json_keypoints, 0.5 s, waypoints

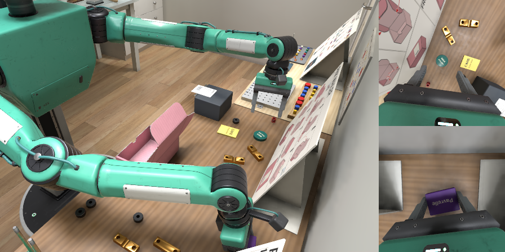R 878 -142 17, 30 5 -95, 18 -98 0, 74. L 772 292 108, 4 -15 -99, -97 -23 0, 78. Base. Camera 908 -480 632, -38 68 -63, 86 50 2
{"right": {"points": [842.1, -148.2, 131.7, 869.3, -95.4, 17.2, 885.9, -188.2, 17.2]}, "left": {"points": [767.8, 310.2, 226.6, 724.6, 281.0, 108.0, 819.8, 303.0, 108.2]}, "base": [0.0, 0.0, 0.000]}

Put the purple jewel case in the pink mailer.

{"right": {"points": [842.4, -148.3, 205.8, 870.5, -100.3, 91.4, 885.5, -183.7, 91.5]}, "left": {"points": [768.2, 310.1, 226.6, 724.8, 280.9, 108.0, 820.1, 302.9, 108.0]}, "base": [0.2, 0.0, 0.000]}
